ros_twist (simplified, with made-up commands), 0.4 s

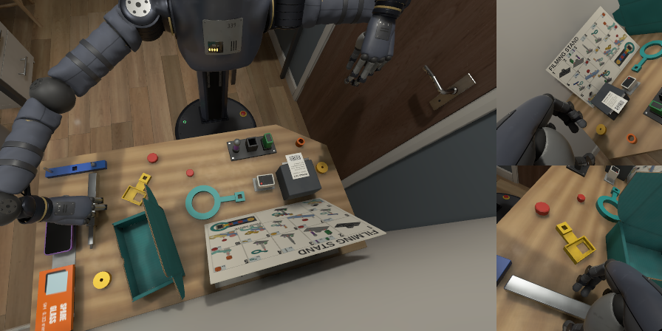R 518 -494 47, -21 -18 -96, 16 96 -21, 42, tips 15 18 124, 24 75 125, 6 76 125, -10 40 66, -21 39 59. L 380 300 333, 0 0 -100, -94 34 0, 37, tips 15 -21 124, 24 -72 126, 6 -73 126, -10 -40 66, -21 -39 59. Base. Camera 750 -140 784, -33 20 -92, 24 96 12

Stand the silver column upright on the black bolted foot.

right_twist: {linear: {x: -0.007, y: 0.001, z: -0.024}, angular: {x: 0.00, y: 0.00, z: 0.00}}
right_gripper: {position: 0.042}
right_thumb: {thumb_x: 0.000, thumb_y: 0.000, thumb_z: 0.000}
right_index: {index_x: 0.000, index_y: 0.000, index_z: 0.000}
right_middle: {middle_x: 0.000, middle_y: 0.000, middle_z: 0.000}
right_ring: {ring_x: 0.000, ring_y: 0.000, ring_z: 0.000}
right_little: {little_x: 0.000, little_y: 0.000, little_z: 0.000}
left_twist: {linear: {x: 0.000, y: 0.000, z: 0.000}, angular: {x: 0.00, y: 0.00, z: 0.00}}
left_gripper: {position: 0.037}
left_thumb: {thumb_x: 0.000, thumb_y: 0.000, thumb_z: 0.000}
left_index: {index_x: 0.000, index_y: 0.000, index_z: 0.000}
left_middle: {middle_x: 0.000, middle_y: 0.000, middle_z: 0.000}
left_ring: {ring_x: 0.000, ring_y: 0.000, ring_z: 0.000}
left_little: {little_x: 0.000, little_y: 0.000, little_z: 0.000}
cmd_vel: {linear: {x: 0.000, y: 0.000}, angular: {z: 0.000}}
